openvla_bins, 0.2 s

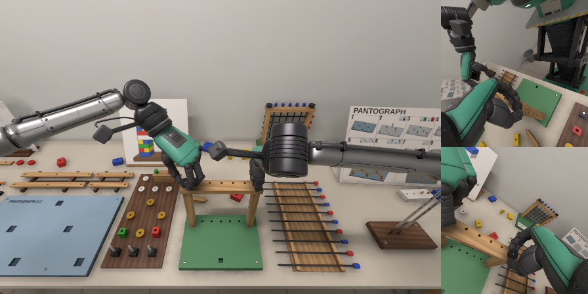R 90 86 463, 0 76 65, 11 -64 76, 18, tips 14 30 124, 24 60 125, 7 64 125, -10 43 56, -22 42 51. L -89 84 461, 1 76 65, -88 -31 37, 18, tips 17 -31 124, 24 -64 125, 6 -64 125, -10 -43 56, -22 -42 51. Base. Head 0 35. Camera 1354, 0 -77 -64

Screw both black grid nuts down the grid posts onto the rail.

128 128 128 128 119 120 51 128 125 129 128 129 128 128 129 128 128 128 128 128 128 128 129 127 128 128 118 119 56 129 131 128 128 126 128 128 126 128 128 129 128 128 128 128 128 128 128 128 128
